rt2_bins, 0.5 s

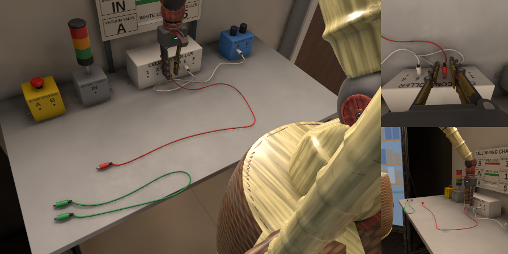R 719 -48 74, 0 0 -100, -1 100 0, 28. Base. Camera -58 388 729, 56 -39 -73, -51 -85 7

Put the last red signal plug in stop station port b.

0 76 163 139 128 128 178 201 128 128 128
